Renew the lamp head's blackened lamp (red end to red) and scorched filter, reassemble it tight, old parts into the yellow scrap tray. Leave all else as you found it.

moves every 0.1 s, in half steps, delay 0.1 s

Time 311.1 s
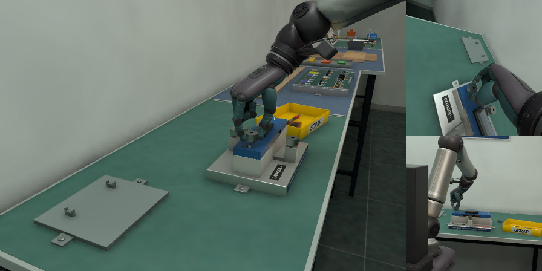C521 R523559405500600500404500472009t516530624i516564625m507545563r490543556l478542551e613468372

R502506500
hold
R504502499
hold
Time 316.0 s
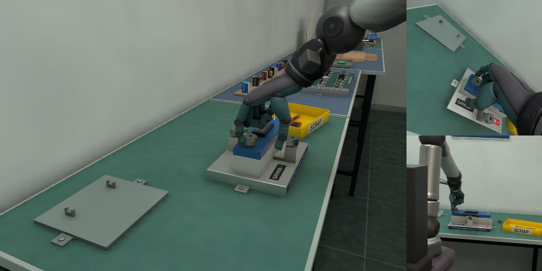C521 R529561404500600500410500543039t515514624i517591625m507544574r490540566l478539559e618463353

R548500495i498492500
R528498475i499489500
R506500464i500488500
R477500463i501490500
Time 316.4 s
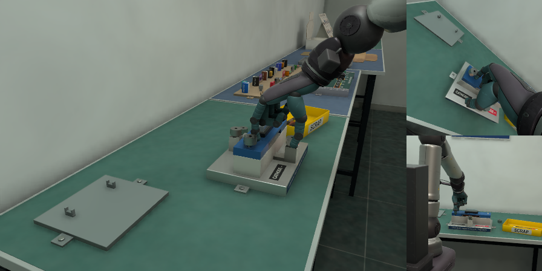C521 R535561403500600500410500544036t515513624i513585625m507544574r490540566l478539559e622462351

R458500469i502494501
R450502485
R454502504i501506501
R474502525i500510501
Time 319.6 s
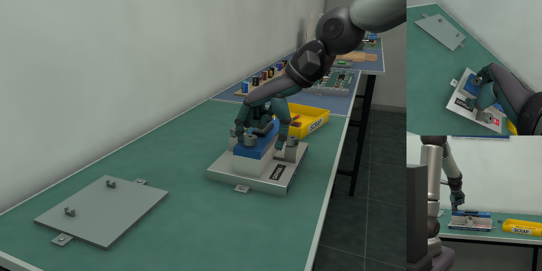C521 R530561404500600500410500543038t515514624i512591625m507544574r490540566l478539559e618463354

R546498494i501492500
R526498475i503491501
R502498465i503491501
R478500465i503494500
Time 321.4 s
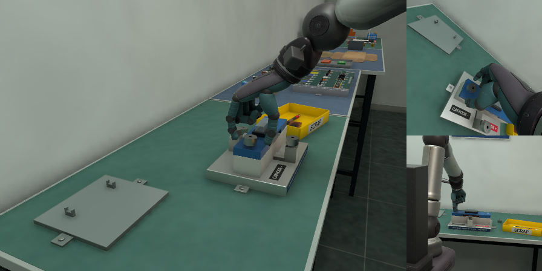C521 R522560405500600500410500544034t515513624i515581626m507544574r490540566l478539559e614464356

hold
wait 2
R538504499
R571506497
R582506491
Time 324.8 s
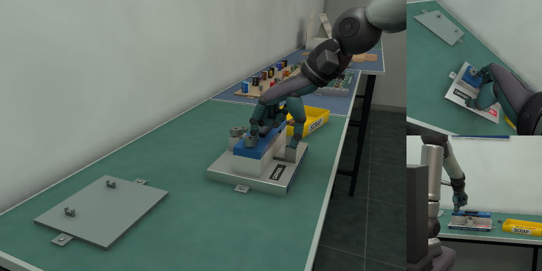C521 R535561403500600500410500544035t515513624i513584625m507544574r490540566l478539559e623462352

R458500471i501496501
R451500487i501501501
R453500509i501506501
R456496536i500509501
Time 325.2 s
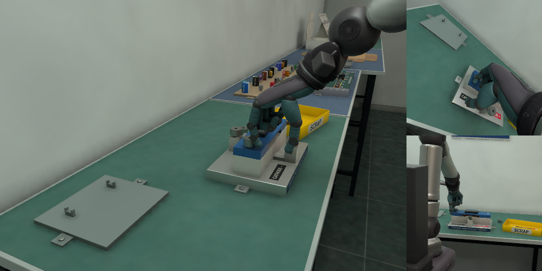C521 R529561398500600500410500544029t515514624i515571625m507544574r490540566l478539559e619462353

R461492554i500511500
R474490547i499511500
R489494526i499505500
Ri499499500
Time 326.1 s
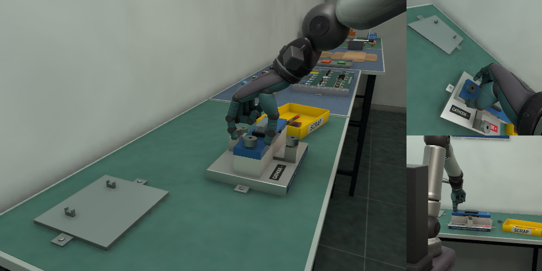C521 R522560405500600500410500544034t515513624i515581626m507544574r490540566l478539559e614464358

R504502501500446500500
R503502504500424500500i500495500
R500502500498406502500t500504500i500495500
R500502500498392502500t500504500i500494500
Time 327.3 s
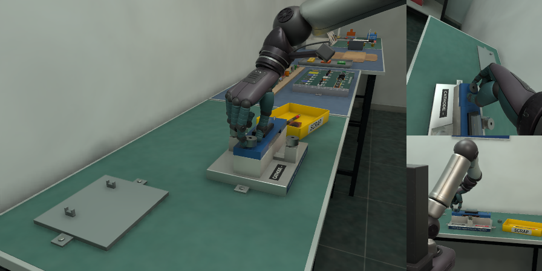C521 R522561406500600500420500440012t515528625i515566626m507544574r490540566l478539559e615476388

Rt500505500
Rt500504499i501492499
Rt501508497i502487497m500500497r500500498l501501498
Rt501513495i503482495r500500497
Ri502484495m500500497l501501497
Rt501514496i502484495m500500497r500500497
Rm500500497r500500497l500500498
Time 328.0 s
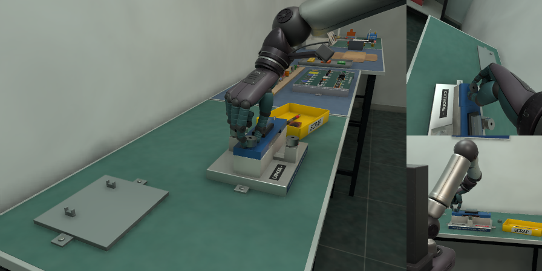C521 R522562406500600500420500440009t515530624i515564625m507544570r490540563l479540556e615476388

Rm500500497l500500498
Rm500500497r500500497l500500498
hold
Rm500500497r500501497l500501498
hold
R502500498500514500500t502521493i504478492m500500497l500501498
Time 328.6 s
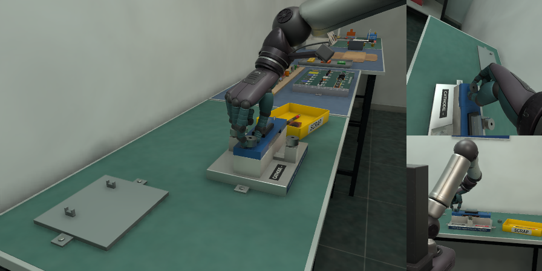C521 R522562406500600500420500440009t515530624i515564625m507544566r490540558l479541553e615476388

R502500498500542500500t503527490i505472489m500501498r499501499
R502498498500568500500i505472488
R504498499500582500500t504528489r500501499
R504498499500584500500t506528489r500501499l500500499
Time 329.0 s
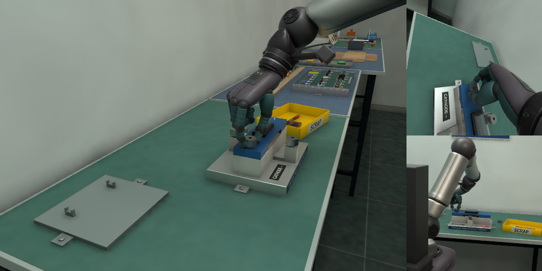C521 R522562405500600500407500463009t513530624i517563625m507545563r490541557l478541552e617471380

R504498499500586500500
R502500500502586500500
R504500499502586500500
R504500499502582500500
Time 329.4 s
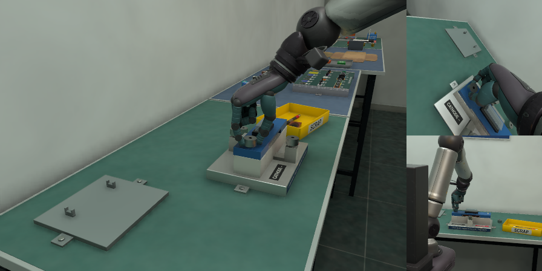C521 R522562405500600500401501514008t512531624i518563626m507545563r490542556l478541551e616465365

R504500499500580500500t508527489r500501499
R502500500500576500500
R502498500500576500500t510527489
R502498500502578500500
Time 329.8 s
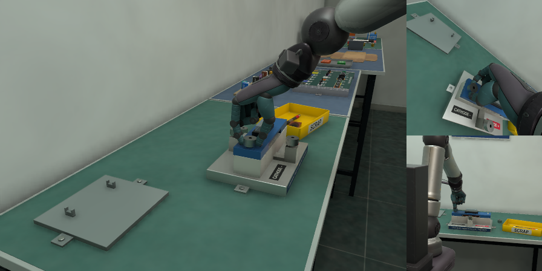C521 R522562405500600499418501558008t512531624i518563626m507545563r490543556l478541551e611464352

R502498500502582500500
R502498500502582500500
R504498499502568500500t513527489
R504498501502550498500
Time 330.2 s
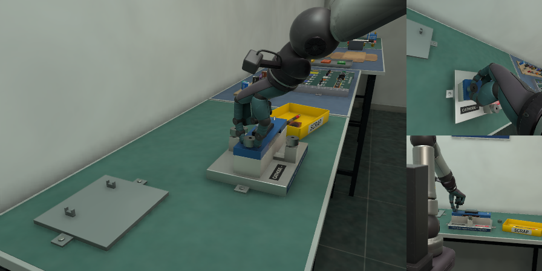C521 R522562405499600499449500586008t510531623i519563626m507545563r490543556l478541551e605465344

R502498502500480500500t516528489
hold
R504498501t517528488
hold
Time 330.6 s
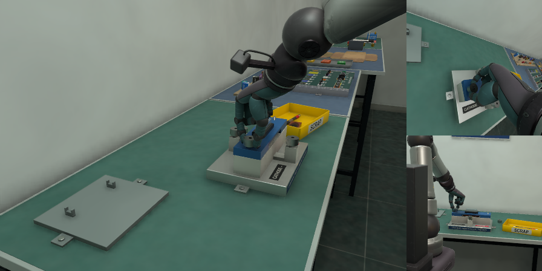C521 R522562406499600499451500587008t513530624i519563625m507545563r490543556l478541551e605465344

hold
R502496498500488500500t508515496i500485495
R502494498502476500500t500500501i500499500
R502494500502478500500t500498500i500502500
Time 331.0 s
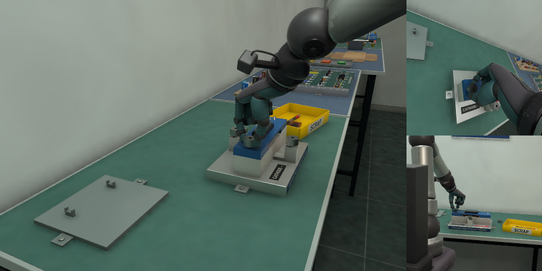C521 R522562405499600499446500584009t513530624i518564626m507545563r490543556l478541551e606465345

Rt500496500i501504500
Rt501489499i500510500m500499503r500499502l500499501
R502498500t501488500i498512500m500499506r500497503l501497503
Rt502492500i497507500m499498507r500498506l501498505
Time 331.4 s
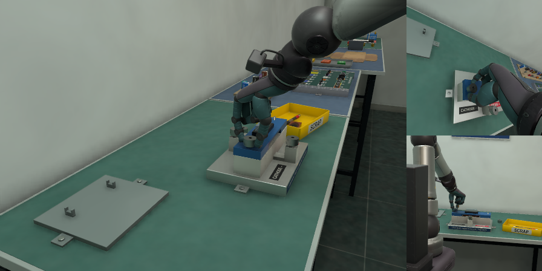C521 R522561405500600500440500580020t513523624i519571626m507544565r490542557l478541551e607465346

Rt501498500m499499507r500499504
Ri498499499m499500505r500500503
Rr500500502l500501503
R504500501i499500500m500500502r500500502
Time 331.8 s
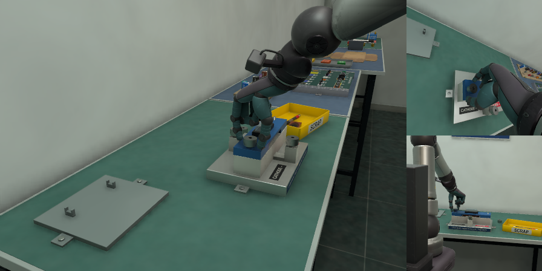C521 R522561405500600500440500580026t514518624i516575625m506543573r490540562l479539556e607465346

Rr500500502l500500503
Rr500500502
Rr500500502
Rr500500502
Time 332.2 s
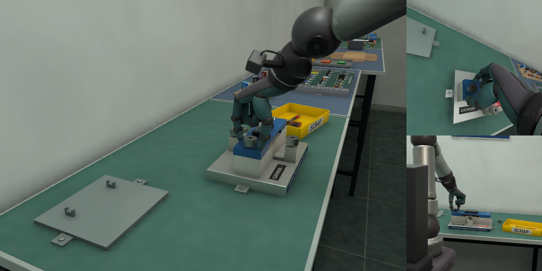C521 R522561405500600500440500580026t514518624i515576626m506543574r490540565l478539559e607465346

hold
R504486499t501495501i500505500
R504462499
R503444518500496500500t501496500
R505436548500490500500
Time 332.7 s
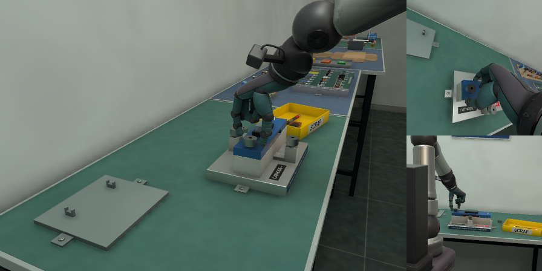C521 R522558405500600500440500580032t515514625i515580626m506543574r490540566l478539559e608464346

R507448582500484500500
R509466608500478500500
R512486624500476500500
R512500632500474500500
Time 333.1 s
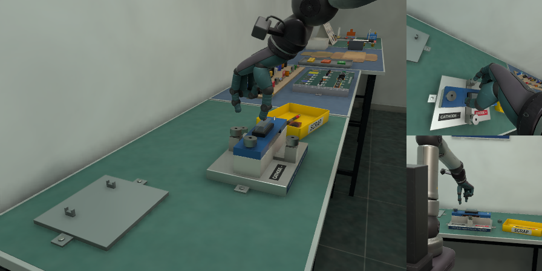C521 R523550422500600500431500572033t515514624i515580626m506543574r490540566l478539559e609465354

R512510632500474500500
R513518630500474502500
R513528628500474502500
R513534626500474502500
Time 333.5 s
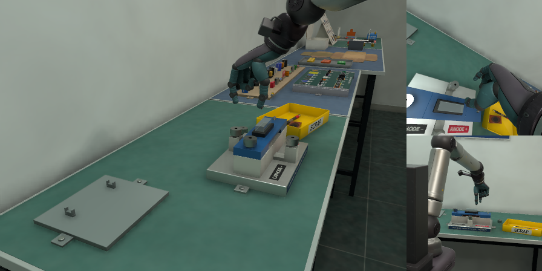C521 R525553445500600500421500561033t515514624i515581626m506543574r490540566l478539559e606470371

R512546622500476500500
R511556618500478500500
R511570606500480502500
R508580588500482502500
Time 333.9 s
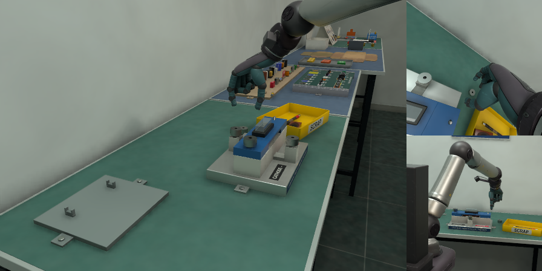C521 R527562467501600499413501549033t515514624i515581626m506543574r490540566l478539559e604481390

R507580562502488502500
R504564534
R502542514
R500518502500498500500
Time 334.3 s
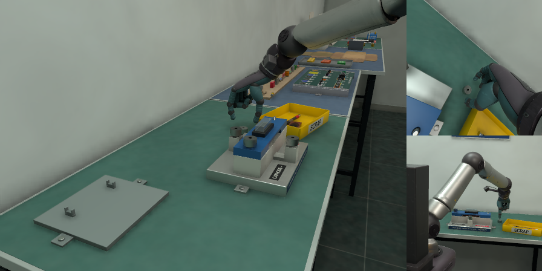C521 R528574475500600500410500544033t515514624i515581626m506543574r490540566l478539559e603489400

hold
R502500498
hold
hold
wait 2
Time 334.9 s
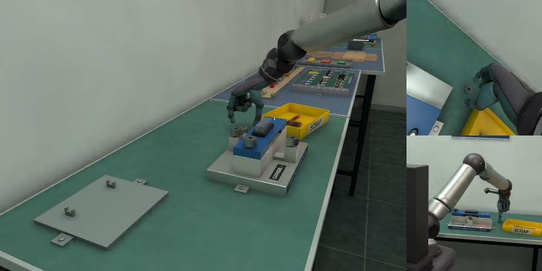C521 R527575475500600500410500543033t515514624i515581626m506543574r490540566l478539559e603490401

R500498498
hold
R500496498
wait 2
R500512498t500506500i500495500
R500528498
R502536498i500495500
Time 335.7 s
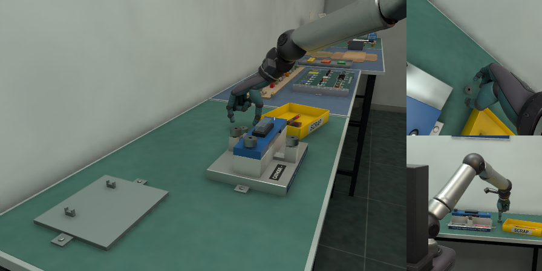C521 R527576475500600500410501543030t515516624i515578626m506543574r490540566l478539559e603491401

R502530500t500504500i500494500
R502518500t500504500i500494500
Ri500494500
Rt500504500i500494500
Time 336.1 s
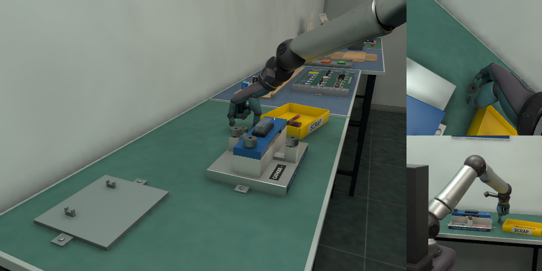C521 R527581475500600499410501543021t516521624i515572626m506543574r490540566l478539559e603492403

Rt500504500i500494500
Ri500494500
Rt499504500i500493500
R502498498t499504500i500493500
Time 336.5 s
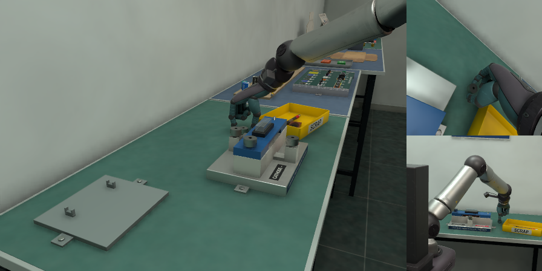C521 R527581475500600500410501543014t516525624i515565626m506543574r490540566l478539559e603492403

Rt499504500
Rt501504499i501495498
Rt502510497i502490496m500500498r500500498l501500498
Rt502515496i502485495m500500497r500500497
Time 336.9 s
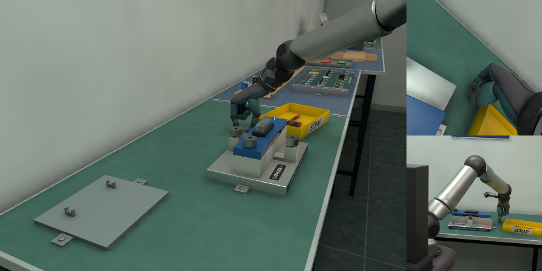C521 R527581475500600500410500543011t515526625i515562626m506543574r490540566l478539559e603492403

R502494498i502486495l501500497
R502472498t501515496m500500497r500500497
R503446495500498502500m500500497r500500497l501500498
R511416482500486502500m500500497l500500498
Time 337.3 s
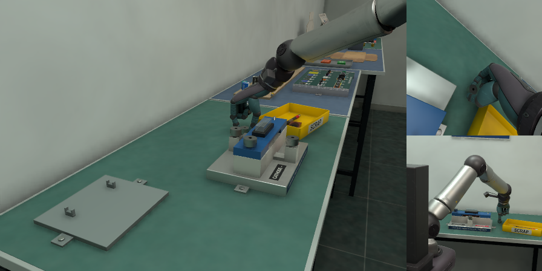C521 R527580475500600500410501543010t515527624i516561625m506543571r490540563l479539556e603492402

R520400464500474500500m500500497r500500497l500500498
R530400444500458500500
R541414432500448500500t502515496m500500497r500501497l500501498
R547434420500440500500
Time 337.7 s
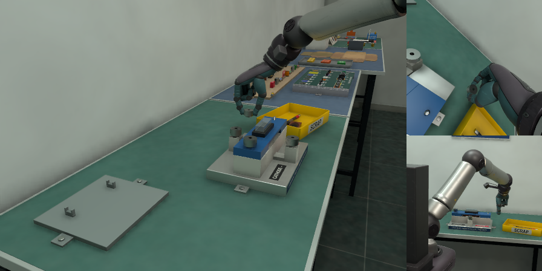C521 R531563468500600500404500527010t515527624i516561625m506544567r490540559l479539554e612483397

R549452414500436500500m500500497l500501498
R547474412500434500500m500500497r499501498
R546494418498438500500
R534514439498454498500
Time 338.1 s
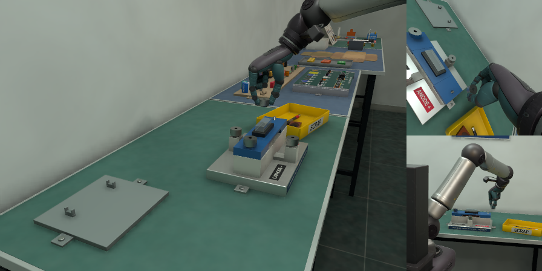C521 R539555454500600501401500489010t515527624i516561625m506544564r490541557l479541552e620479394

R522522462498472498500m500502499r500502499l500501499
R509520482498486500500
hold
hold
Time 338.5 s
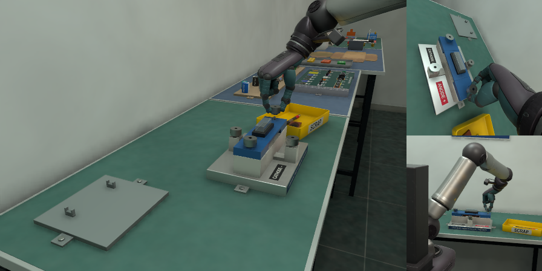C521 R542558447500600500404500473011t515527624i516561625m506545562r490543556l478542551e622479395

hold
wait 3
R502502500
R502504502
R502506502
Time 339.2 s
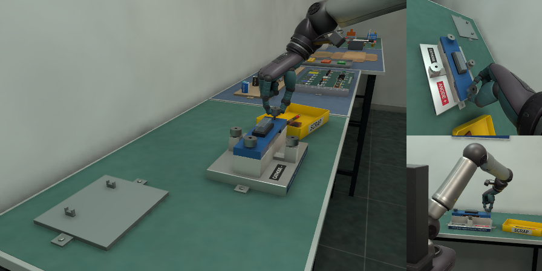C521 R542559447500600500404500472011t515527624i516561625m506545562r490543556l478542551e622479395

R502506502
R502506500
R502506498
hold
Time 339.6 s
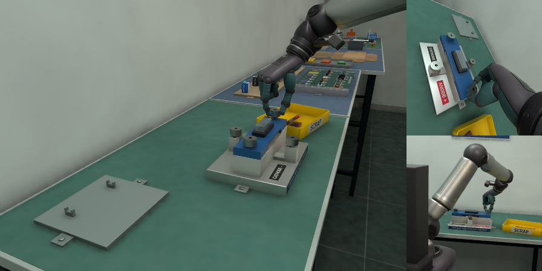C521 R542560448500600500404500472011t515527624i516561625m506545562r490543556l478542551e622480396

hold
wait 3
R500502500500540500500
R500502500500582498500
R500502500500612498500
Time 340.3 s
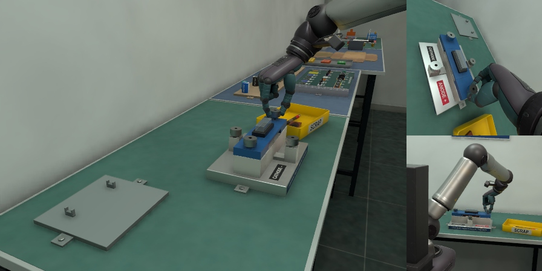C521 R542560448500600500403500477011t515527624i516561625m506545562r490543556l478542551e622479395

R500502502502614500500
R502502502502580502500t504515496
R502502502502542502500
hold
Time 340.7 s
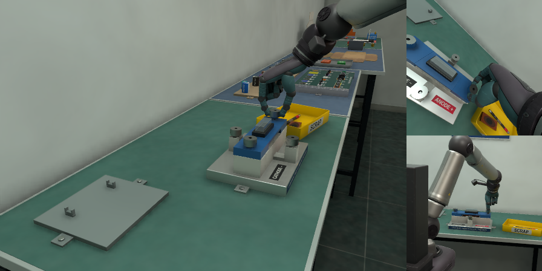C521 R542560448500600500409500541011t515527624i516561625m506545562r490543556l478542551e619470378

R502502500
hold
Rt502511497i501490497
R504500497t500504499i500497499
